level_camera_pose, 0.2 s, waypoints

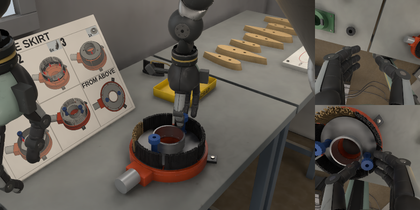R 65 500 760, 1 100 0, 28 0 96, 36, tips 0 -27 145, 23 23 146, 0 27 147, -23 23 147. L -188 326 375, 0 100 0, 48 0 88, 33, tips 0 27 145, 23 -24 147, 0 -24 147, -23 -24 147. Base. Camera 593, 0 53 85, 100 0 0
R516625440501600500528500596036t500500500i500500500m500500500r500500500 L453582344500600500548500588033t500500500i500500500m500500500r500500500 B500500500

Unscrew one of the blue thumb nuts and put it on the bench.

R516625440501600500567499575035i500501500m500498500r500502500 L453581344500600500548500588034i500499499m500499499r500499499
